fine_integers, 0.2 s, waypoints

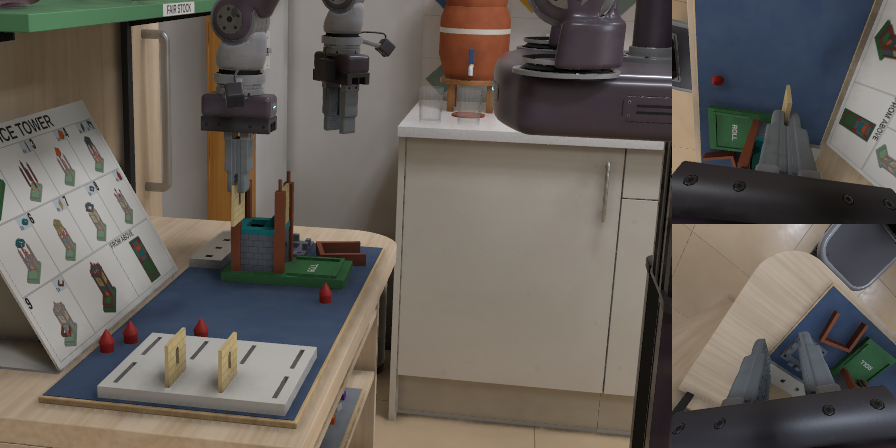R 420 -237 208, 1 0 -100, -76 65 -1, 32. L 492 141 178, 1 2 -100, 100 2 1, 3. Base. Camera 112 1452 467, 18 -95 -25, -98 -19 2
42041,-23744,20827,-13188,28437,-95,3209,49171,14088,17833,-21923,-22452,-276,326,0,0,0

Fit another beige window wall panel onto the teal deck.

42038,-23742,20829,-13185,28430,-85,3209,49261,8645,19848,-21842,-22568,-146,26,-1,1,-1
